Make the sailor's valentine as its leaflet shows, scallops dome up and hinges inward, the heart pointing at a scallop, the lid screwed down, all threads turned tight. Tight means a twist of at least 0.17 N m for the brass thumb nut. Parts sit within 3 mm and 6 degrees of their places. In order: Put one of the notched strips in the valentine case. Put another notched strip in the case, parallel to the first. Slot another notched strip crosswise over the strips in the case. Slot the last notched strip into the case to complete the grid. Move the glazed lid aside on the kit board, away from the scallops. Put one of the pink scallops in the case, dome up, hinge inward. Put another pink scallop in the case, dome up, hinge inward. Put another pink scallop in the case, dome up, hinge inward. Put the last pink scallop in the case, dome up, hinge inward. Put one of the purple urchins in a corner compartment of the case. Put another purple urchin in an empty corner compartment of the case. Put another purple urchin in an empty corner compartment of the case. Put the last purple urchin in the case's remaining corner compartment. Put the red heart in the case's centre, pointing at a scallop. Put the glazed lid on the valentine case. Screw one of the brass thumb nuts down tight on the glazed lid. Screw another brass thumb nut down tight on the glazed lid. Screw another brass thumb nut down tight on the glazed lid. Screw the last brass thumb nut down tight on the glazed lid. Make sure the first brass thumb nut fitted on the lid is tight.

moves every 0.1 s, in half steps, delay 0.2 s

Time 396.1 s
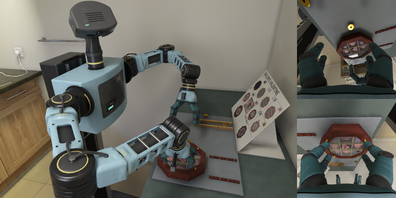C525 R524635405512589543404500527076t518454631i519547631m481547631r481454631e457581333 L536624461484593467579492439106t519561631i519439631m481439631r481561631e522571551

R526490576484486504500t500511500i500489500m500489500r500512500 L506432624514584477500
R529494590482484504500t500511500i500488500m500488500r500512500 L507438626514584477500
R532498597482482502500t500502499i500496499m500496499r500503499 L506446622516582476500
R532500601482482502500t500506498i500490498m500491498r500509498 L506456618516578478500
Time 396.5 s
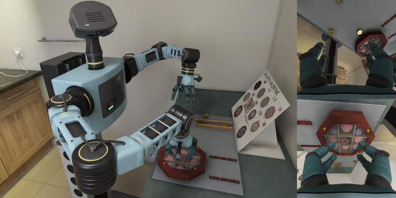C525 R527632415507592538402500519049t518468632i519533631m481534631r481468631e467579338 L537611482485597481540488409106t519561631i519439631m481439631r481561631e513570559

R532504601480480500500t500502500i500498500m500498500r500502500 L505468610514574479500
R530508602480482500500t500505499i500494499m500494499r500506499 L504478602512568481500
R530514602480482500500t500499501i500501501m500501501r500499501 L503492590510560483500
R530520600480482498500t500503500i500495500m500495500r500504500 L501502574511550487500
